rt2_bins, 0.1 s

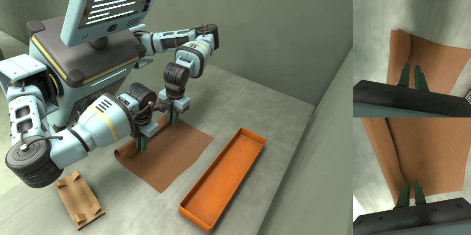R 436 -99 51, -1 -1 -100, 100 1 -1, 13. L 433 83 51, 0 0 -100, 100 0 0, 13. Base. Camera 830 -510 667, -41 64 -64, 80 59 8

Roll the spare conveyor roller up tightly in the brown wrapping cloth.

0 128 128 131 128 128 128 226 128 128 131 128 128 128 225 128 128 128
